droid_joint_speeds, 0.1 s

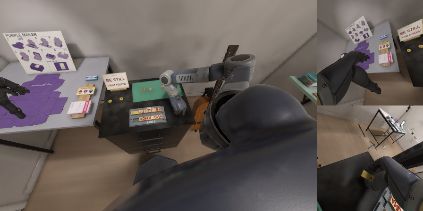R joints 58 81 -115 90 98 -98 -153, 325 -321 847, 0 0 -100, -99 -13 0, 19, tips 15 29 124, 24 63 125, 6 63 125, -10 40 63, -21 39 57. L joints 55 84 -54 101 66 -97 35, 511 263 1141, 0 0 -100, -100 0 0, 96, tips 15 12 123, 21 -106 124, 4 -106 125, -13 -107 122, -28 -104 102. Torso joints 595. Base. Head -31 57. Camera 94 -36 1443, 47 -28 -84, -51 -86 0

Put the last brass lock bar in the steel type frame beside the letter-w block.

[-0.09, 0.27, 0.25, 0.16, 0.39, -0.17, 0.30, 0.96, 0.000, 0.000, 0.000, 0.000, 0.000, 0.000, 0.000, 0.000, 0.000, 0.000, 0.000, -0.014, 0.000, 0.000, 0.000, 0.00, 0.00, 0.00, -0.01, 0.00, 0.01, -0.01, 0.00, 0.000, 0.000, 0.000, 0.000, 0.000, 0.000, 0.000, 0.000, 0.000, 0.000, 0.000, 0.000, 0.000, 0.000, 0.000, 0.001, 0.000, 0.000, 0.00, 0.00, 0.00]
